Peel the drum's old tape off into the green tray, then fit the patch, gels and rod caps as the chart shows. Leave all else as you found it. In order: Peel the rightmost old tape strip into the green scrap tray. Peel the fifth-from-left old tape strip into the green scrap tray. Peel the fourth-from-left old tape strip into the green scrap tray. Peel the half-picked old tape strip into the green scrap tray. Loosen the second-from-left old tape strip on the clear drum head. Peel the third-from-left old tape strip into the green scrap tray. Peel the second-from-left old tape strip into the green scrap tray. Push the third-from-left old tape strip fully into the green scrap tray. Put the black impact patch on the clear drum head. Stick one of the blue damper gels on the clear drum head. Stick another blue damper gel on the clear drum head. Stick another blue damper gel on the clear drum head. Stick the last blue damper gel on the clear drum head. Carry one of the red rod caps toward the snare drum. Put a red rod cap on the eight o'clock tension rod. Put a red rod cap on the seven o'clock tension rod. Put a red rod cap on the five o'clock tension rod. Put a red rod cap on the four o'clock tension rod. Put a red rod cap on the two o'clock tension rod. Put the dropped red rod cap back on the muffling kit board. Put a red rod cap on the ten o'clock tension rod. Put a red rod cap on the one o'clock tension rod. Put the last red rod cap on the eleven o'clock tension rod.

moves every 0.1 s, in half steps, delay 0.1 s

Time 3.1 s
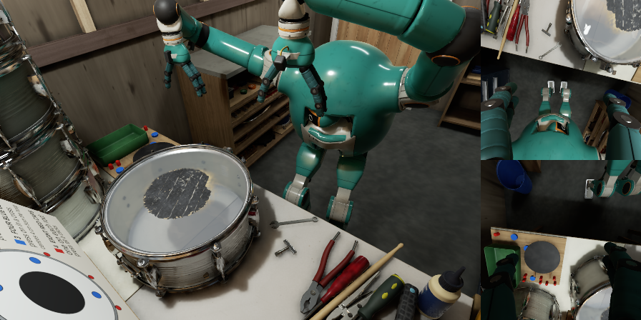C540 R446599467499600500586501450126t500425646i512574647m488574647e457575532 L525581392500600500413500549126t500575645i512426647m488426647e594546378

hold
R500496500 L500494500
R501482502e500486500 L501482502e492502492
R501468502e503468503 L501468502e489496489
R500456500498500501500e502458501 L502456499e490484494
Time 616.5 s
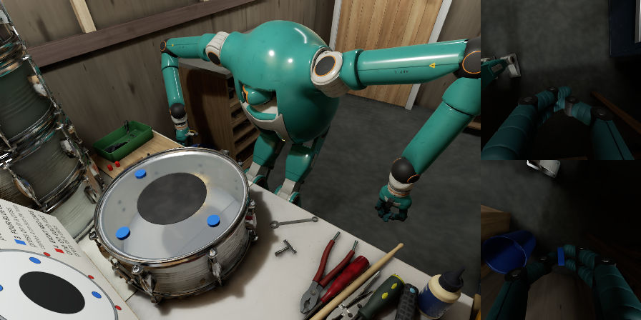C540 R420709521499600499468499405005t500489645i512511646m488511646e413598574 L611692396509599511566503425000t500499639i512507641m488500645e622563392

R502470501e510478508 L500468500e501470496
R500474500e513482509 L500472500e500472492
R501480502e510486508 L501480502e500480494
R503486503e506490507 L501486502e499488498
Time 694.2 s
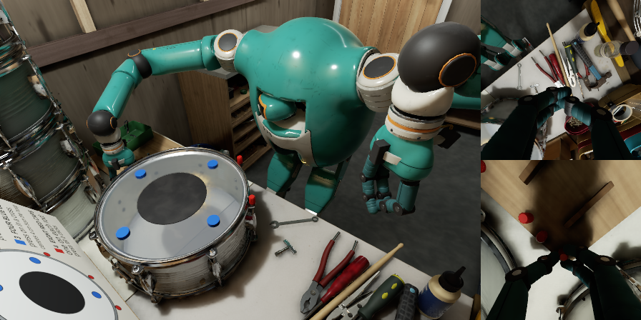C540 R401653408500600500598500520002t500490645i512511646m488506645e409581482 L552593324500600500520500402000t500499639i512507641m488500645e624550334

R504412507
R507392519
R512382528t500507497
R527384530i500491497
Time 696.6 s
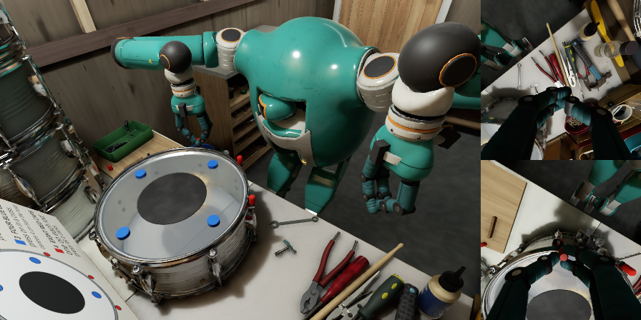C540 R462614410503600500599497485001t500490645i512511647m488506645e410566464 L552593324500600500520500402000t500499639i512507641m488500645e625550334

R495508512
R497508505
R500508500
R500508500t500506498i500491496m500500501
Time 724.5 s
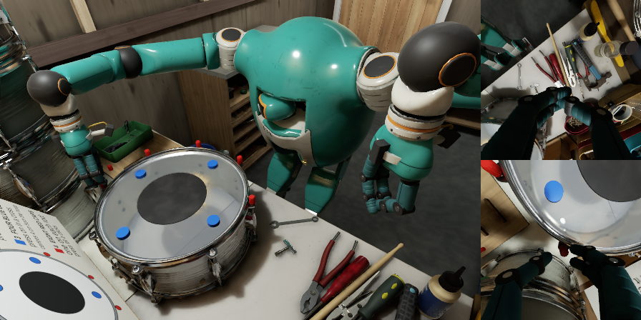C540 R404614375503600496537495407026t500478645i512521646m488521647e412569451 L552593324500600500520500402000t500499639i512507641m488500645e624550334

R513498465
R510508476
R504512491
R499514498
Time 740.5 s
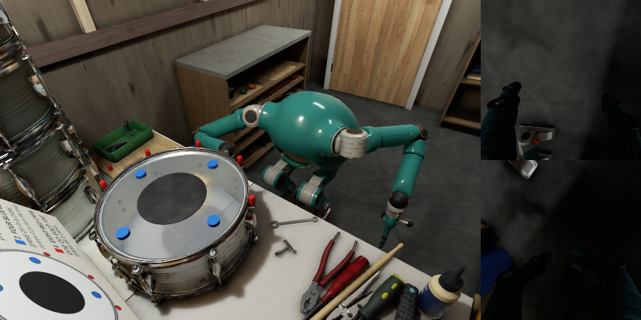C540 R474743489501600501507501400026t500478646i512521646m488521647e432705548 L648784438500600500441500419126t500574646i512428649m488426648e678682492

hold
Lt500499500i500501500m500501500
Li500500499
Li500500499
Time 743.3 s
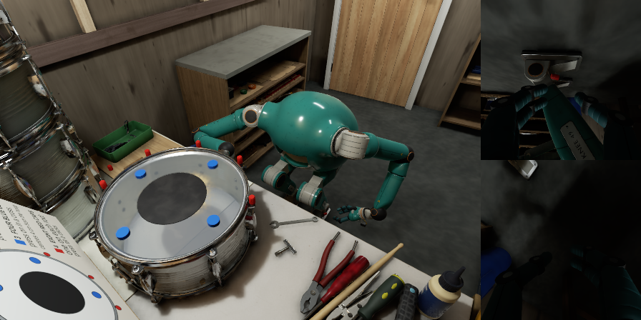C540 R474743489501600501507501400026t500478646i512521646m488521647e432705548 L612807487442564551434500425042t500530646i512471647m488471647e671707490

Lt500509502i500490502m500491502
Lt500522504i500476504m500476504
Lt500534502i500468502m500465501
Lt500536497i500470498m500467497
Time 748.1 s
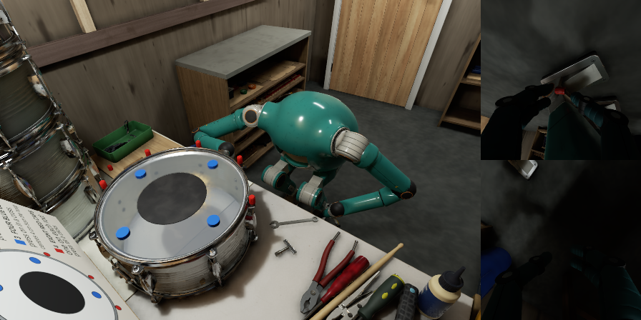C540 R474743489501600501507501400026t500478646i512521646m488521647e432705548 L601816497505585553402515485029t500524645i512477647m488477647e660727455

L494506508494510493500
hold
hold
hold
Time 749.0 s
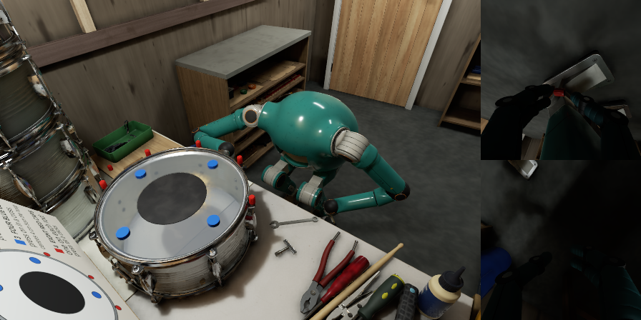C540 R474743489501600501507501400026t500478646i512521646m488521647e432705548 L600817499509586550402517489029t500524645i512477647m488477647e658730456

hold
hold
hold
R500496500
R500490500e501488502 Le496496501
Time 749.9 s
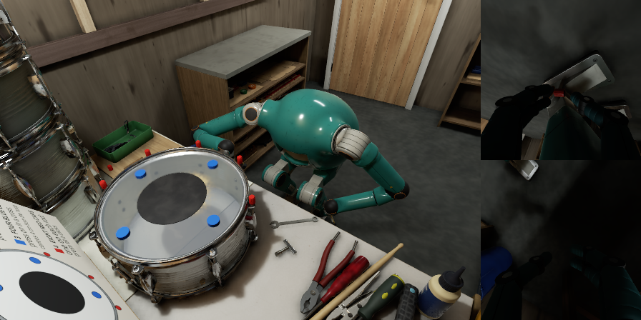C540 R474739489501600501507501400026t500478646i512521646m488521647e432700548 L600817499509586550402517489029t500524645i512477647m488477647e657728457

R500466500e503464503 L502500501e491484505
R500464500e505460505 L501500502502500499500e487482506
R502460499e506456507 Le485480506
R502458499e506454507 Le484478509
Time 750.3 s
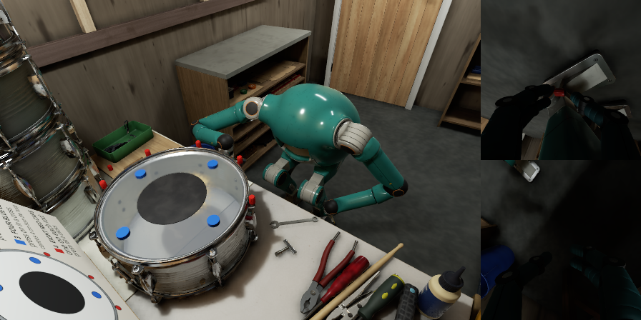C540 R474732489501600501507501400026t500478646i512521646m488521647e433693549 L600818499510586551402518489029t500524645i512477647m488477647e655725458

R500456500e507452509 Le484476509
R500458500e507452511 L501500502e482476509
R500458500498500501500e509452510 Le482474509
R500458500e509452510 L501498502e479474508
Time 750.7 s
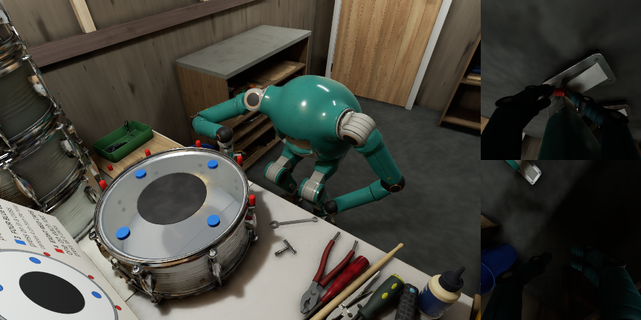C540 R474722489501600501507501400026t500478646i512521646m488521647e434683550 L600818499510586551402518489029t500524645i512477647m488477647e651720460

R500460500e508452508 Le477474508
R500462500e508454508 Le476474511
R500464500e508458508 L500498500e475474509
R498468501e508462506 Le477478508
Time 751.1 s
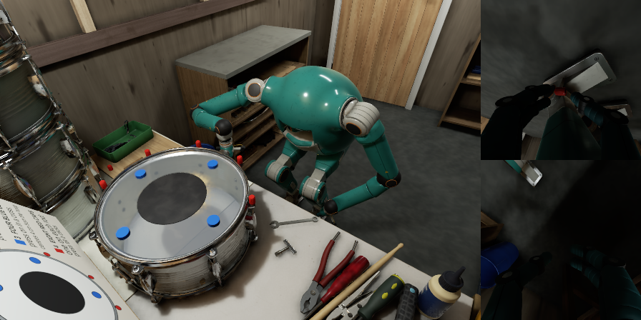C540 R474713489500600501507501400026t500478646i512521646m488521647e436672552 L600818499510586550402518489029t500524645i512477647m488477647e646714462

R500472500e505468505 L500498500e481480507
R500476500e505472503 Le483484507
R500480500e505478503 L500498500e487486504
R500486500501500498500e502484501 L501498502e490490503
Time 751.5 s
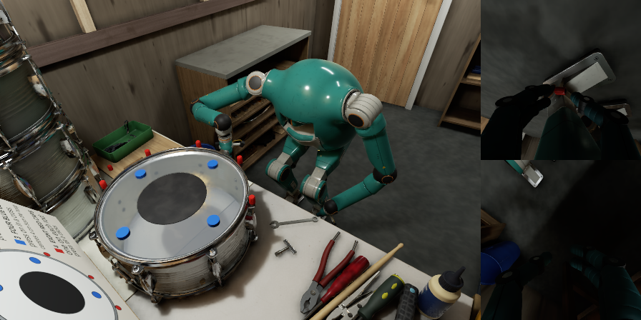C540 R474707489500600501507501400026t500478646i512521646m488521647e437665553 L600818499510586550402518489029t500524645i512477647m488477647e642710463

R500492500e502490499 Le494494502
R500496500500500500500
hold
hold
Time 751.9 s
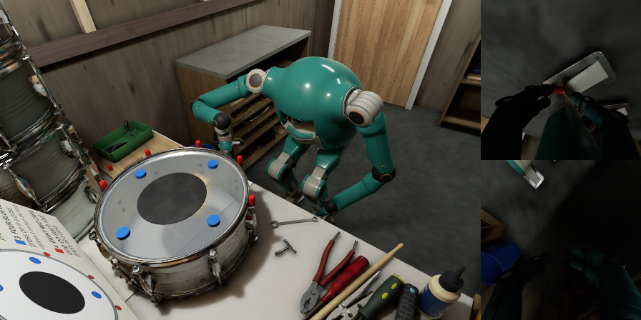C540 R474706489501600501507501400026t500478646i512521646m488521647e438663553 L600817499510586550402518489029t500524645i512477647m488477647e640708464

L511496501
L520494505
L523494508
L522496511
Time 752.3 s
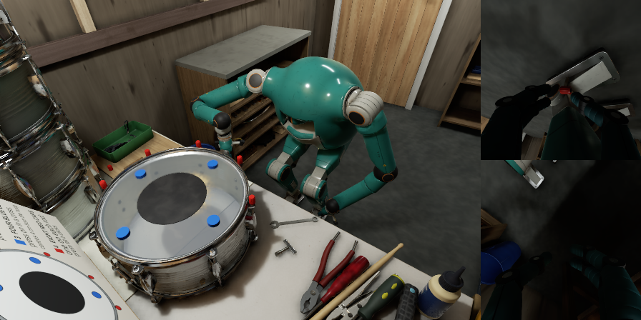C540 R474706489501600501507501400026t500478646i512521646m488521647e438663553 L603817500510586550402518489029t500524645i512477647m488477647e642707464

L520500511
L517504510
L512502507
hold
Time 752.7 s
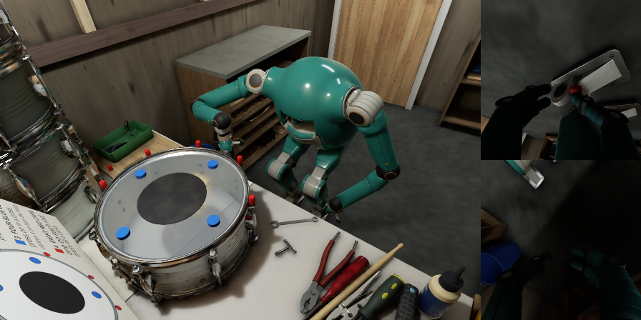C540 R474706489501600501507501400026t500478646i512521646m488521647e438663553 L607817502510586550402518489029t500524645i512477647m488477647e645706465

hold
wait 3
L498500499
hold
L499500498
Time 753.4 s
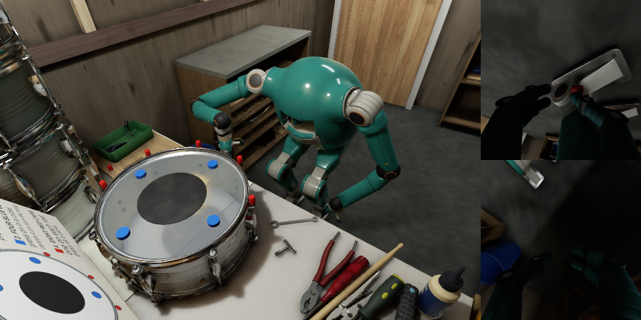C540 R474706489501600501507501400026t500478646i512521646m488521647e438663553 L607817502510586550402518489029t500524645i512477647m488477647e645706465

hold
hold
hold
L500502500
L500504500
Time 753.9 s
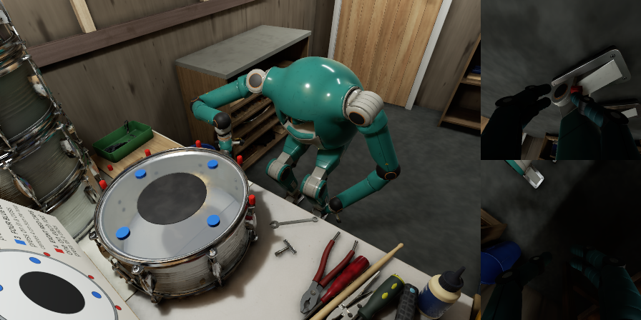C540 R474706489501600501507501400026t500478646i512521646m488521647e438663553 L607817502510586550402518489029t500524645i512477647m488477647e645706465

L498504501
L500504500
hold
L501502502
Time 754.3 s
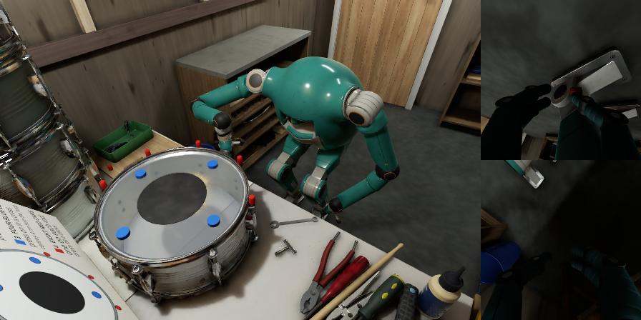C540 R474706489501600501507501400026t500478646i512521646m488521647e438663553 L607818502510586550402518489029t500524645i512477647m488477647e644707465

L499504502
L500504500
L500500500
Lt500502501
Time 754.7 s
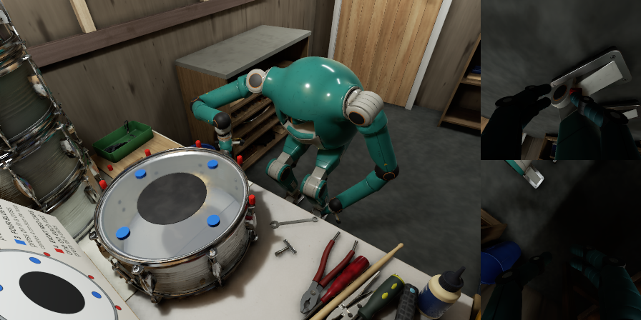C540 R474706489501600501507501400026t500478646i512521646m488521647e438663553 L607818502510586550402517489028t500523645i512477647m488477647e644707465

hold
hold
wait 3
L501502498t500502500
L503502495
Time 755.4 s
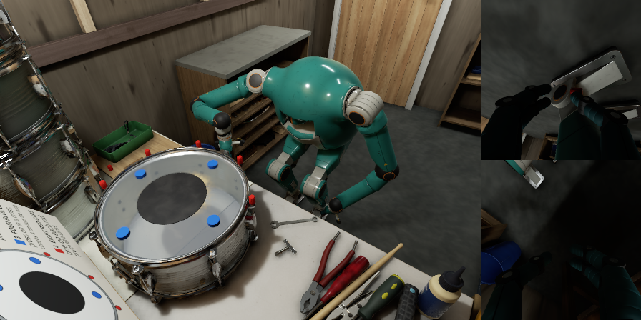C540 R474706489501600501507501400026t500478646i512521646m488521647e438663553 L607818502510586550402518489029t500523645i512477647m488477647e644707465

L502502493
L501502496
L501502496
L501502496
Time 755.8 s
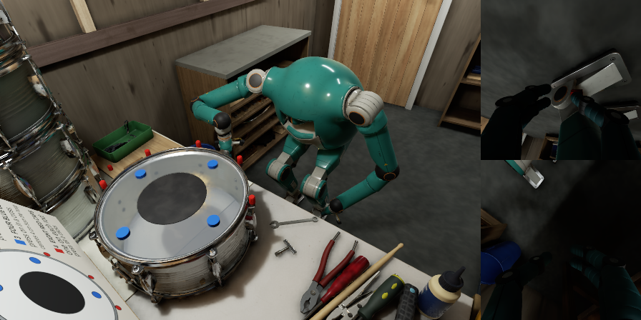C540 R474706489501600501507501400026t500478646i512521646m488521647e438663553 L607818501510586550402518489030t500524645i512477647m488477647e644707465

L503502495
L503502495
Lt500500501
L501502496t500499500
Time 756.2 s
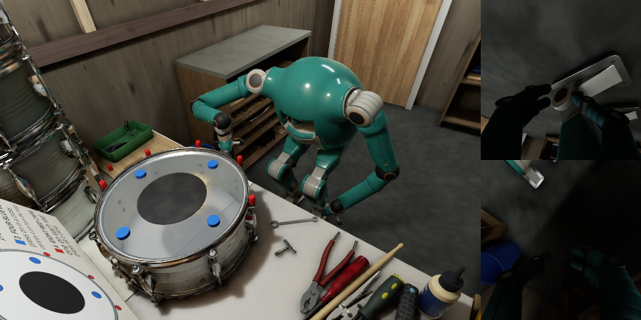C540 R474706489501600501507501400026t500478646i512521646m488521647e438663553 L608819500510586550402518489031t500525645i512477647m488477647e644707464

L503502495
L503504495
hold
L501504498
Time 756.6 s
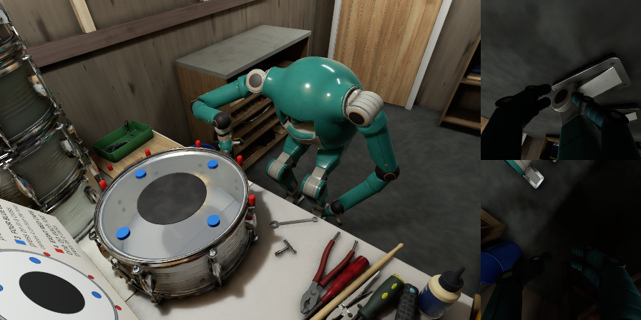C540 R474706489501600501507501400026t500478646i512521646m488521647e438663553 L608819499510586550402518489030t500524645i512477647m488477647e643707464

Le498502507
L500500500502500499500e500502516
L501500502e503502526
Le502502537
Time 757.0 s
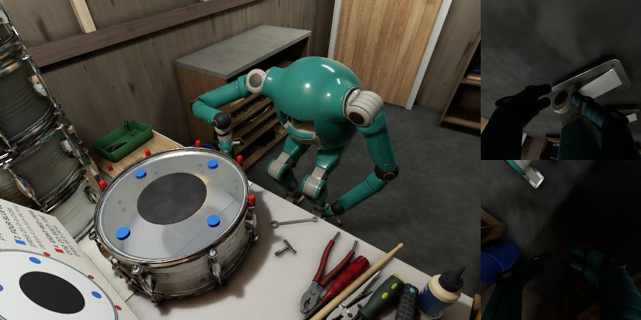C540 R474706489501600501507501400026t500478646i512521646m488521647e438663553 L608820498510586550402518489030t500524645i512477647m488477647e643707465

L502500501e502500545
L502500501e499500542
L502500501500498500500e497500536
Le496500536
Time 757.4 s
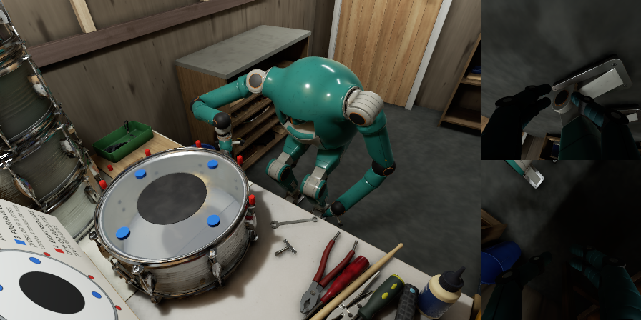C540 R474706489501600501507501400026t500478646i512521646m488521647e438663553 L608820498510586550402518489030t500524645i512477647m488477647e644707474

L502500501500500500500
hold
hold
hold
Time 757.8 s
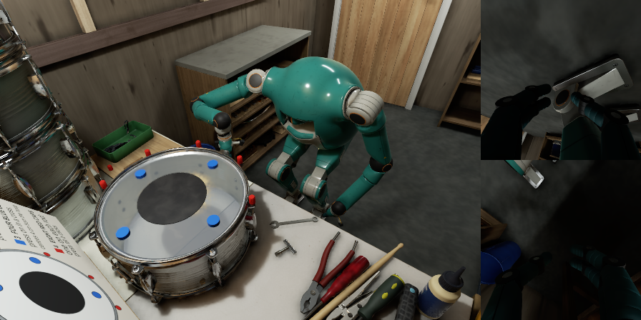C540 R474706489501600501507501400026t500478646i512521646m488521647e438663553 L609820498509586550402518488030t500524645i512477647m488477647e643707478

L497492497
L495484495
L488484495
L480486495
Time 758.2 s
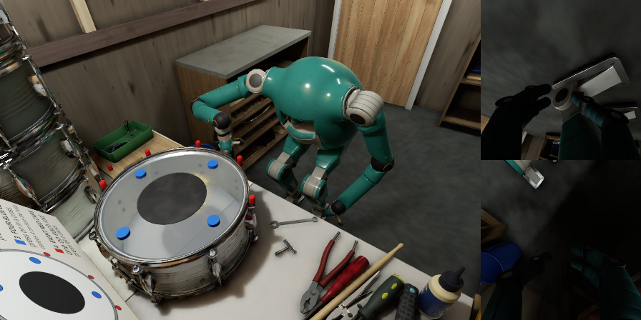C540 R474706489501600501507501400026t500478646i512521646m488521647e438663553 L608818498509586550402517488030t500524645i512477647m488477647e644707478

L474490495
L476492496
L485496498
hold
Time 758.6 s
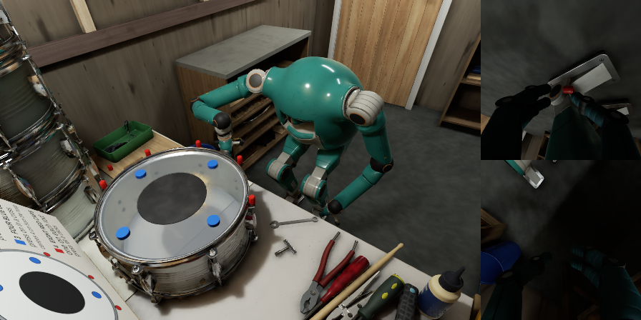C540 R474706489501600501507501400026t500478646i512521646m488521647e438663553 L603816497509586550402517488030t500524645i512477647m488477647e644707478

hold
hold
hold
hold
L501500502
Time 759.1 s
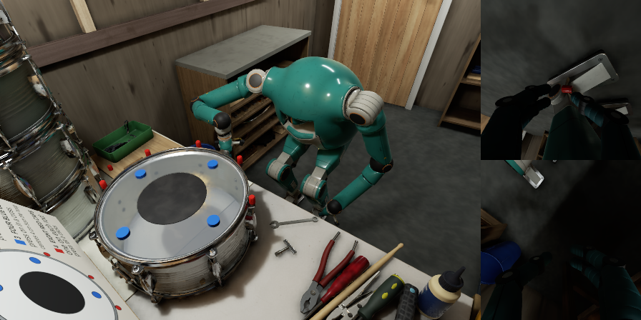C540 R474706489501600501507501400026t500478646i512521646m488521647e438663553 L603816497509586550402517488030t500524645i512477647m488477647e643707478

hold
hold
hold
Le502500491
L499500498e504500470
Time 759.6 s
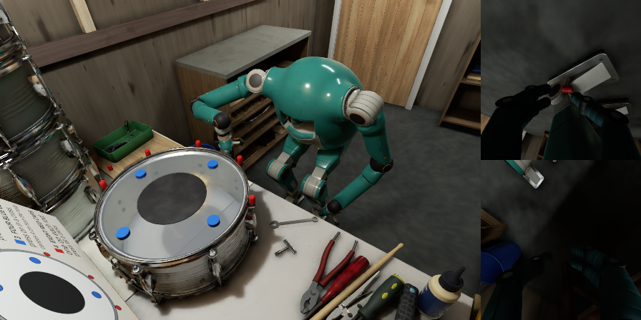C540 R474706489501600501507501400026t500478646i512521646m488521647e438663553 L603816497509586550402517488030t500524645i512477647m488477647e643707478

L499502496e505498451
L497502497e502498446
L497500497498500501500e498498447
Le496496447
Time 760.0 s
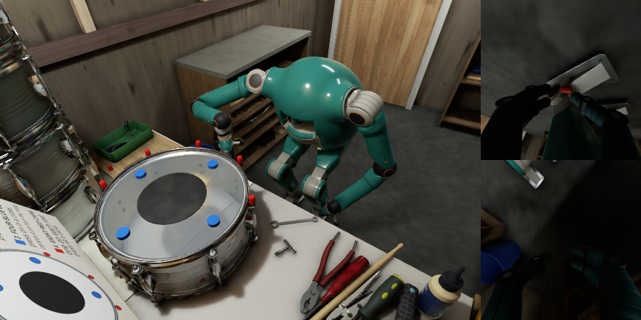C540 R474706489501600501507501400026t500478646i512521646m488521647e438663553 L603816497510586551402518489030t500524645i512477647m488477647e644707469

L498500499e492498448
Le488498449
L501502504e490498463
L507502509e495498483
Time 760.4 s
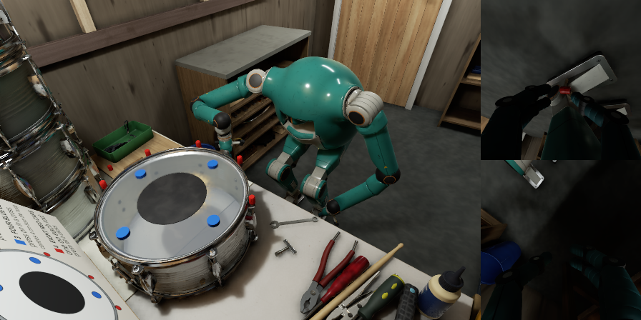C540 R474706489501600501507501400026t500478646i512521646m488521647e438663553 L603816497510586550402518488030t500524645i512477647m488477647e642707458

L512502513e501498496
L512502513
L510504514
L511504516
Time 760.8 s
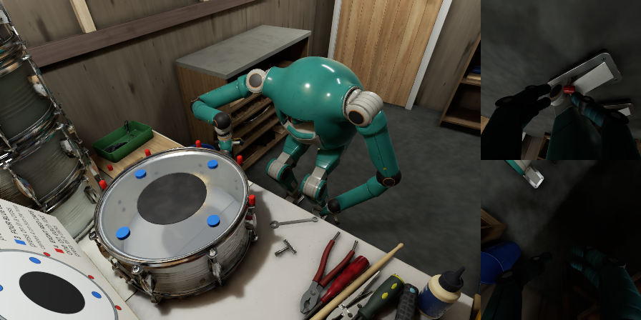C540 R474706489501600501507501400026t500478646i512521646m488521647e438663553 L605816499510586550402518488030t500524645i512477647m488477647e642706456

L509502510
hold
L500500500
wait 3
L500502500
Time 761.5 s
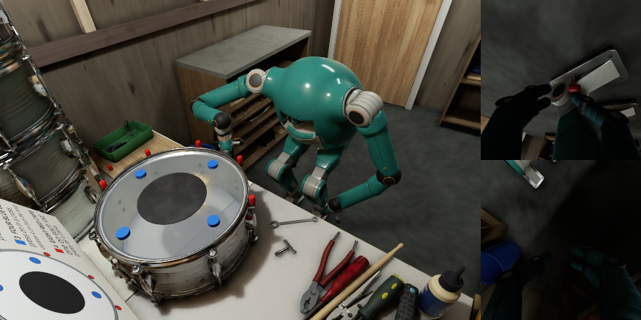C540 R474706489501600501507501400026t500478646i512521646m488521647e438663553 L606817502510586551402518488030t500524645i512477647m488477647e642706457

L500504500
L500504500
L500504500
L500504500
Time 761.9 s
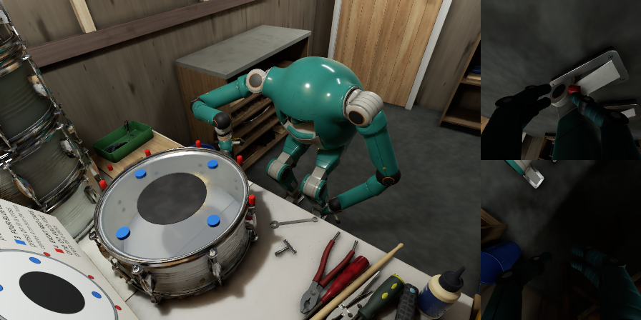C540 R474706489501600501507501400026t500478646i512521646m488521647e438663553 L606817501510586551402518488029t500524645i512477647m488477647e642707457

L500500500
hold
hold
hold
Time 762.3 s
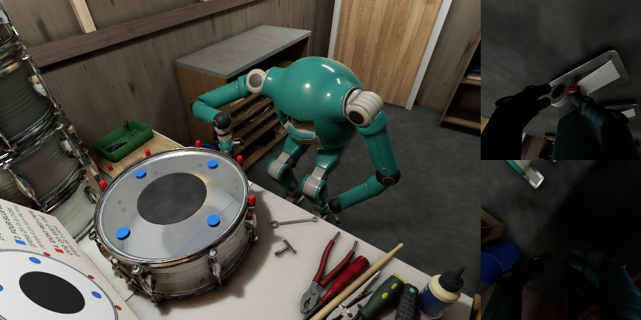C540 R474706489501600501507501400026t500478646i512521646m488521647e438663553 L606817501510586551402518488029t500524645i512477647m488477647e642707457

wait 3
L502500501
L506502500
L508502500
L510502499
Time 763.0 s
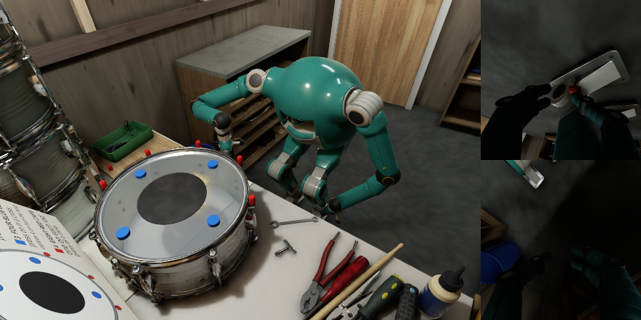C540 R474706489501600501507501400026t500478646i512521646m488521647e438663553 L607818502510586551402518488029t500524645i512477647m488477647e642706458

L510500499
L508500498t500501500
L506502500
L508502500
